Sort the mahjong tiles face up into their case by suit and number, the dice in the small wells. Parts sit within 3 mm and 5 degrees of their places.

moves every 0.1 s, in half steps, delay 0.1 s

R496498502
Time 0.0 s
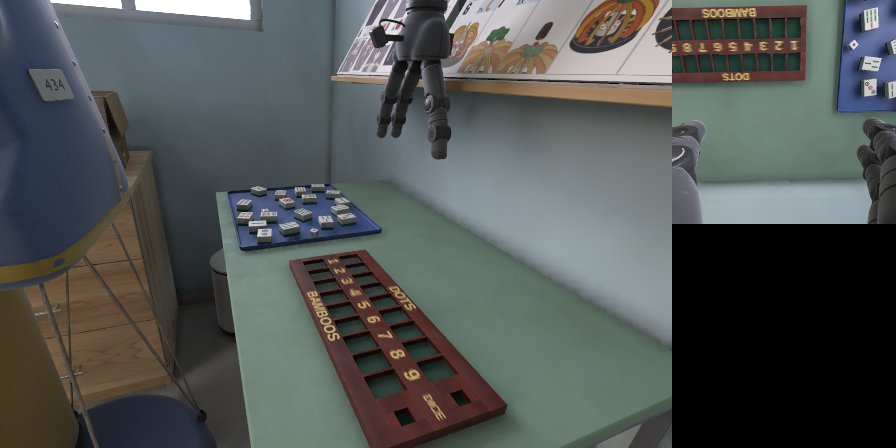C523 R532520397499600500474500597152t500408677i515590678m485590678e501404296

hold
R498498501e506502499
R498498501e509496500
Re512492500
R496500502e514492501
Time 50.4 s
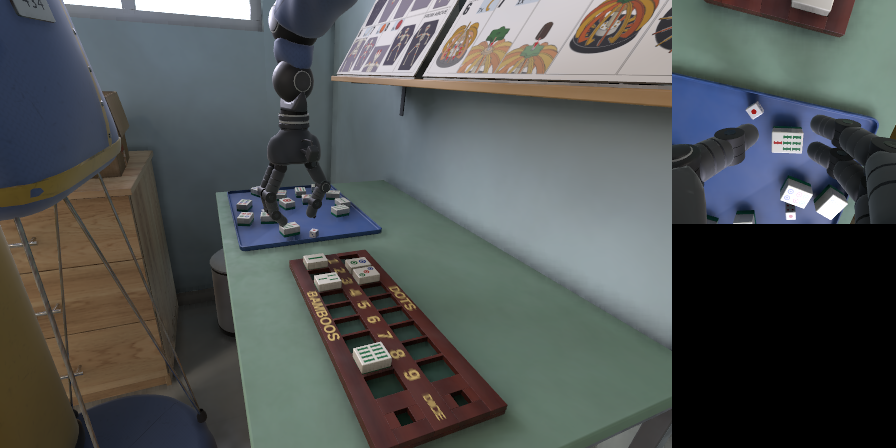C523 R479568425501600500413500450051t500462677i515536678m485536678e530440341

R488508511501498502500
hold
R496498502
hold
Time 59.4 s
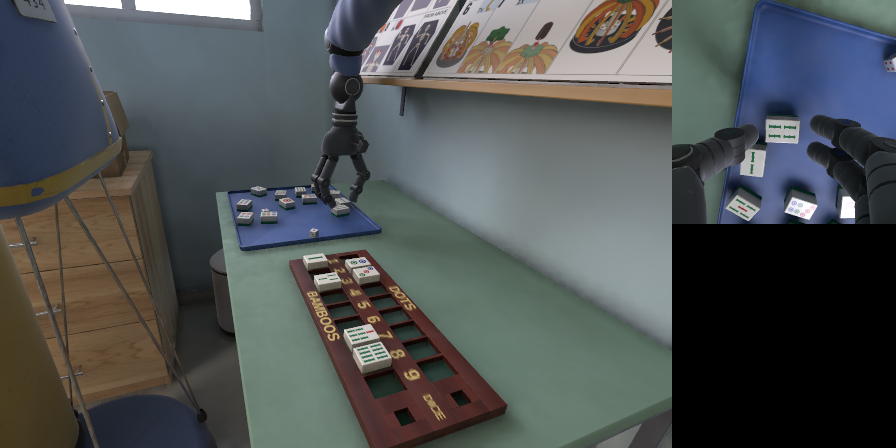C523 R505570459500600499414499448051t500463677i515536678m485536678e527443363

R498498501502500499500
hold
hold
hold
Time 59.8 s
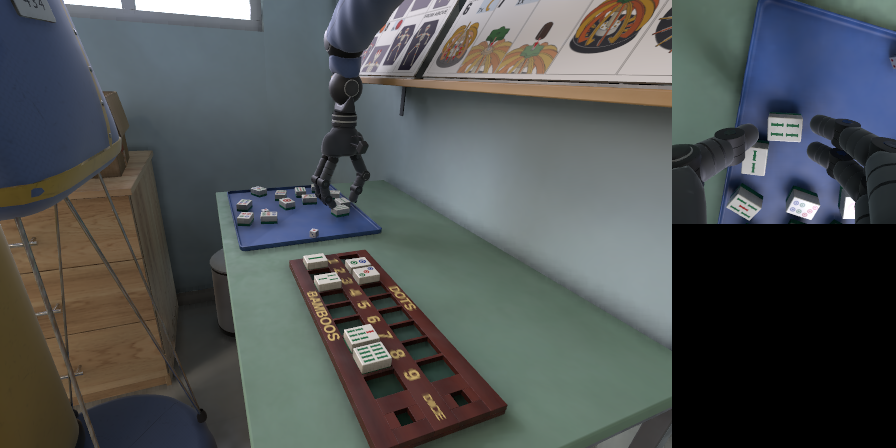C523 R505570459500600500415500448051t500463677i515536678m485536678e527443362

R496516502t500504500i500496500m500496500
R496532502t500505500i500495500m500495500
R498526501t500505500i500495500m500495500
R498510501t500505500i500495500m500495500
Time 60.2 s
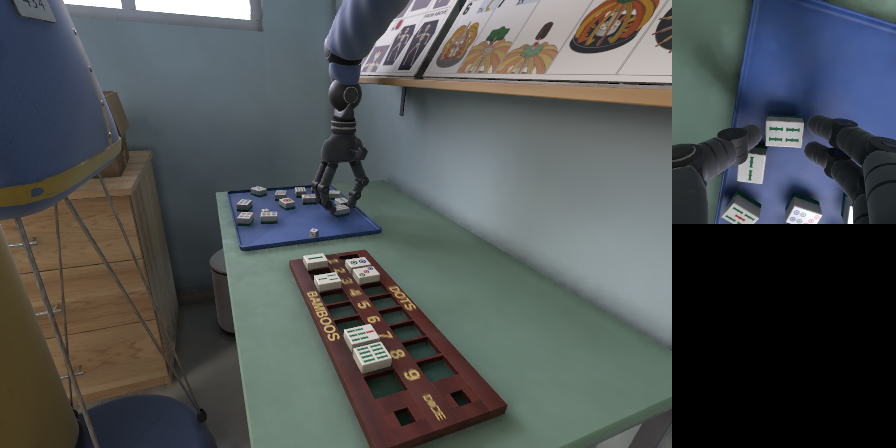C523 R505575460500600500415500448043t500466677i515532678m485532678e527446363

Rt500505500i500495500m500495500
Rt500505500i500495500m500495500
Rt500501500i500499500m500499500
Rt500504498i500498499m500497499
R499488503t500507497i500496498m500496498
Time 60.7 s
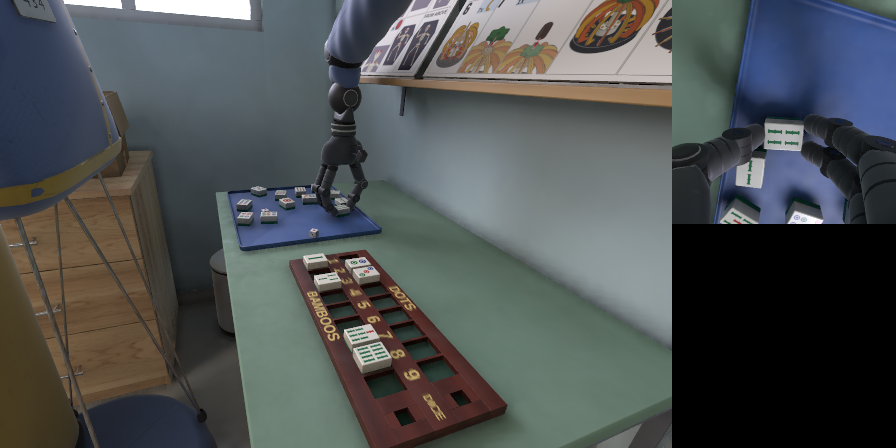C523 R505575459500600500415500448037t500469677i515529679m485529679e527447363

R498476501t500507498
R497464495i500495499m500495499
R496458484
R497460465500502500500
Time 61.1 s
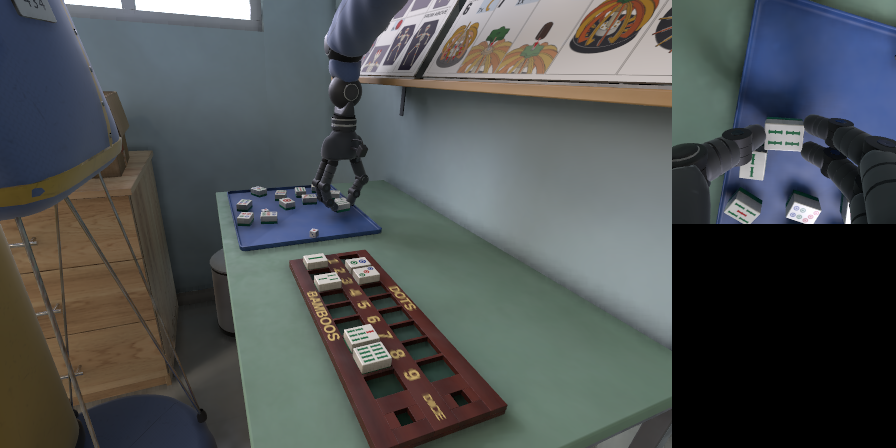C523 R505571459500600500414500448036t500470676i515529678m485529678e527444362

R496468447500504500500
R495478428498504501500e508480432
R493486413498506501500
R494492401498506501500
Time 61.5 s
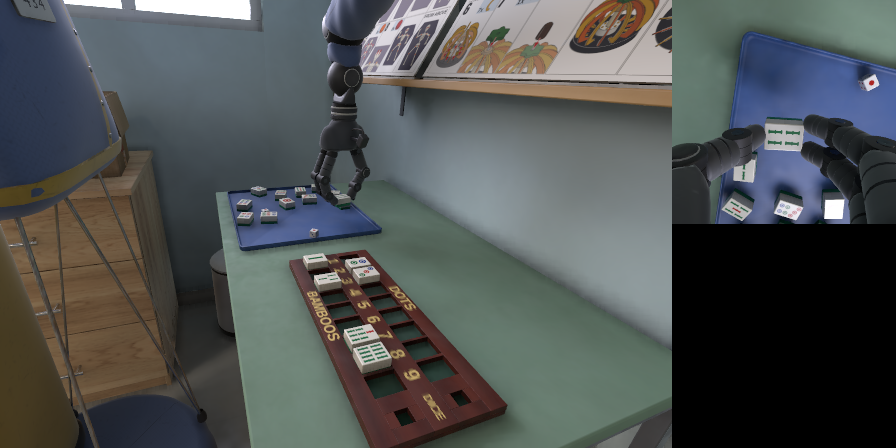C523 R505565448500600500413500450036t500470676i515529678m485529678e529439351

R493494395500506500500
R493496395500506500500e503500396
R494498392498508501500e497494394
R495500394498508501500
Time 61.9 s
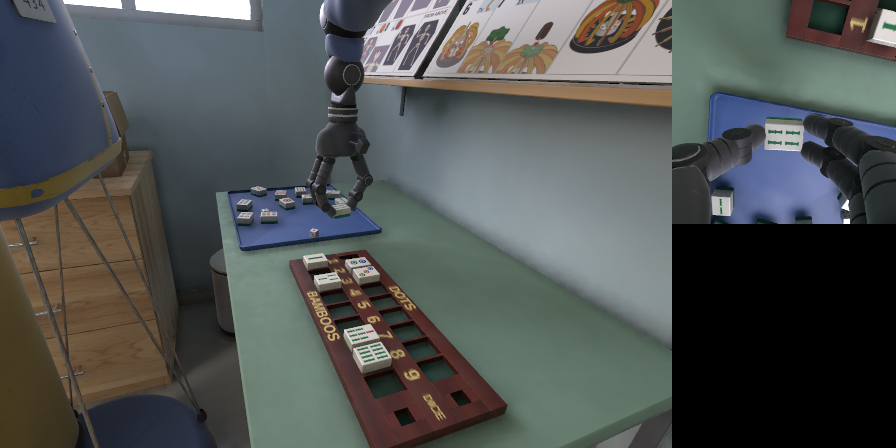C523 R504564426501600501411501454036t500470676i515529678m485529678e530438329

R493500395498506501500
R493496395498506501500
R493498395498506501500e479500391
R495498394498506501500e473498392
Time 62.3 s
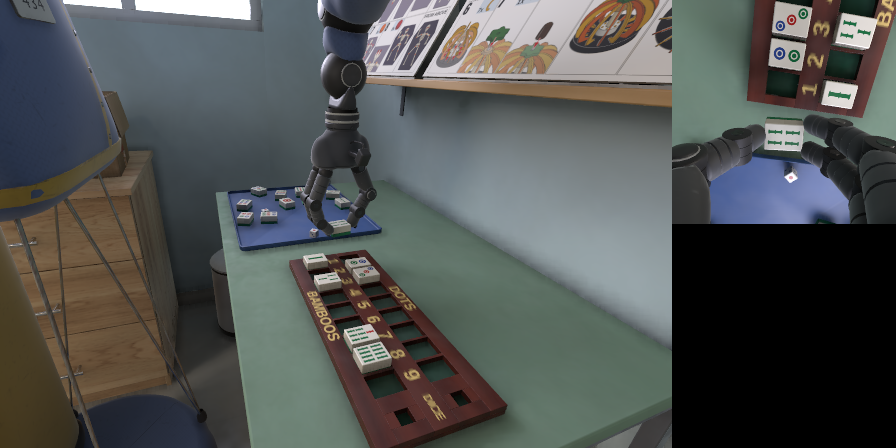C523 R503564403500600501409501459036t500470676i515529678m485529678e527438306

R495496394498508501500e467502386
R493498399498508501500e464506392
R492498406498506501500e462510396
R494500421498504501500e464508413
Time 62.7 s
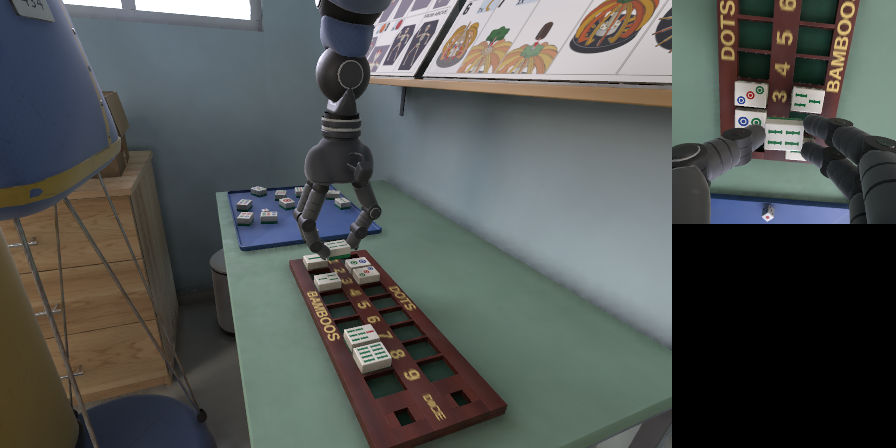C523 R502564380500600501407500464036t500470676i515529678m485529678e521437282

R495506437497504499500
R497516461
R497524479
R498528492
